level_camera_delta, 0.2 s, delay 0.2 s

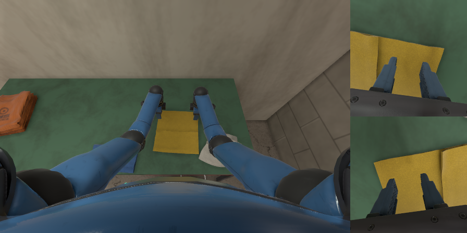R 138 824 480, 0 100 -3, -7 -3 -100, 44. L -105 825 490, -1 100 -3, 7 3 100, 43. Base. Head 0 60. Camera 1744, 0 87 50, 100 0 0

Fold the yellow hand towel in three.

R499462550503500500500 L502462552503500500500
